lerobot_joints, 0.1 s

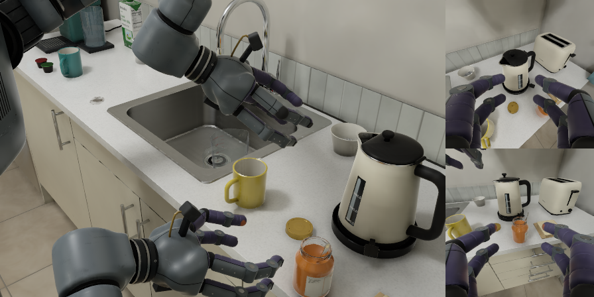R joints -15 40 5 128 -119 40 -109, 599 -141 160, 78 52 -35, 56 -83 0, 86, tips 22 -52 176, 22 53 176, -22 53 176, -22 -53 176. L joints 118 37 -103 115 -124 82 1, 660 54 298, 82 14 -56, 17 -99 0, 55, tips 22 37 176, 22 -37 176, -22 -37 176, -22 37 176. Torso joints 697. Camera 605 -676 691, -8 84 -53, 100 9 0
{"right_j1.pos": -15.4, "right_j2.pos": 40.4, "right_j3.pos": 5.4, "right_j4.pos": 128.4, "right_j5.pos": -118.8, "right_j6.pos": 39.8, "right_j7.pos": -109.0, "right_grip.pos": 57, "right_thumb_x.pos": 22.2, "right_thumb_y.pos": -52.4, "right_thumb_z.pos": 175.8, "right_index_x.pos": 22.1, "right_index_y.pos": 52.7, "right_index_z.pos": 175.7, "right_middle_x.pos": -22.1, "right_middle_y.pos": 53.0, "right_middle_z.pos": 175.8, "right_ring_x.pos": -22.1, "right_ring_y.pos": -53.2, "right_ring_z.pos": 175.5, "left_j1.pos": 118.0, "left_j2.pos": 37.0, "left_j3.pos": -103.3, "left_j4.pos": 114.9, "left_j5.pos": -124.5, "left_j6.pos": 82.1, "left_j7.pos": 1.1, "left_grip.pos": 37, "left_thumb_x.pos": 21.8, "left_thumb_y.pos": 37.2, "left_thumb_z.pos": 175.7, "left_index_x.pos": 22.1, "left_index_y.pos": -37.4, "left_index_z.pos": 175.6, "left_middle_x.pos": -22.1, "left_middle_y.pos": -37.4, "left_middle_z.pos": 176.1, "left_ring_x.pos": -22.1, "left_ring_y.pos": 37.3, "left_ring_z.pos": 176.1, "t1.pos": 696.8}

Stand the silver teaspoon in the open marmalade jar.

{"done": true}
